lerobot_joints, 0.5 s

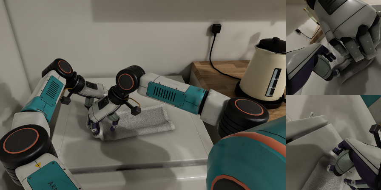R joints 97 -16 -84 44 100 -64 -46, 575 274 36, 17 -6 -98, -16 98 -9, 36, tips 16 21 122, 21 72 123, 4 72 123, -13 72 119, -27 74 108. L joints 95 44 -83 50 127 -77 -81, 673 284 36, 10 -10 -99, -16 98 -11, 35, tips 15 -22 122, 21 -72 123, 4 -72 123, -13 -72 120, -28 -73 108. Torso joints 275. Camera -15 226 603, 80 -11 -58, -11 -99 3
{"right_j1.pos": 97.4, "right_j2.pos": -15.8, "right_j3.pos": -83.7, "right_j4.pos": 44.1, "right_j5.pos": 99.8, "right_j6.pos": -64.2, "right_j7.pos": -46.0, "right_grip.pos": 39, "right_thumb_x.pos": 15.5, "right_thumb_y.pos": 21.4, "right_thumb_z.pos": 121.7, "right_index_x.pos": 20.6, "right_index_y.pos": 72.3, "right_index_z.pos": 122.7, "right_middle_x.pos": 4.2, "right_middle_y.pos": 72.3, "right_middle_z.pos": 123.2, "right_ring_x.pos": -12.7, "right_ring_y.pos": 72.2, "right_ring_z.pos": 119.3, "right_little_x.pos": -27.5, "right_little_y.pos": 73.9, "right_little_z.pos": 107.7, "left_j1.pos": 95.0, "left_j2.pos": 43.6, "left_j3.pos": -82.8, "left_j4.pos": 49.8, "left_j5.pos": 126.6, "left_j6.pos": -77.3, "left_j7.pos": -80.5, "left_grip.pos": 38, "left_thumb_x.pos": 15.1, "left_thumb_y.pos": -21.8, "left_thumb_z.pos": 122.1, "left_index_x.pos": 20.9, "left_index_y.pos": -72.0, "left_index_z.pos": 122.9, "left_middle_x.pos": 3.9, "left_middle_y.pos": -72.2, "left_middle_z.pos": 122.7, "left_ring_x.pos": -12.7, "left_ring_y.pos": -71.7, "left_ring_z.pos": 119.6, "left_little_x.pos": -28.1, "left_little_y.pos": -73.4, "left_little_z.pos": 107.8, "t1.pos": 275.1}

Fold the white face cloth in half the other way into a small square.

{"right_j1.pos": 99.4, "right_j2.pos": -16.3, "right_j3.pos": -82.1, "right_j4.pos": 43.3, "right_j5.pos": 100.2, "right_j6.pos": -66.3, "right_j7.pos": -45.6, "right_grip.pos": 35, "right_thumb_x.pos": 14.6, "right_thumb_y.pos": 23.7, "right_thumb_z.pos": 121.8, "right_index_x.pos": 20.4, "right_index_y.pos": 72.1, "right_index_z.pos": 122.8, "right_middle_x.pos": 4.2, "right_middle_y.pos": 71.3, "right_middle_z.pos": 123.2, "right_ring_x.pos": -12.7, "right_ring_y.pos": 72.3, "right_ring_z.pos": 119.2, "right_little_x.pos": -27.3, "right_little_y.pos": 74.0, "right_little_z.pos": 108.0, "left_j1.pos": 97.2, "left_j2.pos": 42.6, "left_j3.pos": -81.9, "left_j4.pos": 47.3, "left_j5.pos": 126.0, "left_j6.pos": -80.3, "left_j7.pos": -79.9, "left_grip.pos": 45, "left_thumb_x.pos": 15.2, "left_thumb_y.pos": -18.8, "left_thumb_z.pos": 122.1, "left_index_x.pos": 20.9, "left_index_y.pos": -75.0, "left_index_z.pos": 122.9, "left_middle_x.pos": 3.9, "left_middle_y.pos": -76.0, "left_middle_z.pos": 122.7, "left_ring_x.pos": -12.7, "left_ring_y.pos": -76.9, "left_ring_z.pos": 119.6, "left_little_x.pos": -27.1, "left_little_y.pos": -78.5, "left_little_z.pos": 106.8, "t1.pos": 275.1}
